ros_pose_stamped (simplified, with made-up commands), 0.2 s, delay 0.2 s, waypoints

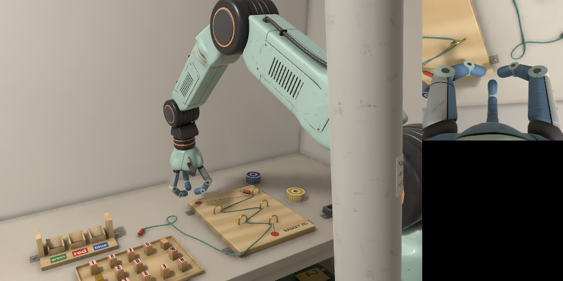R 572 -133 71, 2 -8 -100, 86 51 -3, 22, tips 0 -22 132, 15 9 132, -16 9 132. Base. Camera -174 483 548, 69 -65 -31, -69 -72 -2
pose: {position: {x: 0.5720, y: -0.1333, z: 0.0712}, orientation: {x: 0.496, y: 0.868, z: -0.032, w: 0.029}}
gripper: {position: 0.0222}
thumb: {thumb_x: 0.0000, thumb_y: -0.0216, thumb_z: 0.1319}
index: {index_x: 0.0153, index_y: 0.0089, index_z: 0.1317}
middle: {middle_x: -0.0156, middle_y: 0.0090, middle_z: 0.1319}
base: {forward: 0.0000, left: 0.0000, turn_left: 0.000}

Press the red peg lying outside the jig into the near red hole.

pose: {position: {x: 0.5917, y: -0.0387, z: 0.0648}, orientation: {x: 0.635, y: 0.771, z: -0.019, w: 0.044}}
gripper: {position: 0.0238}
thumb: {thumb_x: 0.0000, thumb_y: -0.0196, thumb_z: 0.1329}
index: {index_x: 0.0173, index_y: 0.0099, index_z: 0.1327}
middle: {middle_x: -0.0177, middle_y: 0.0100, middle_z: 0.1329}
base: {forward: -0.0001, left: 0.0001, turn_left: 0.000}
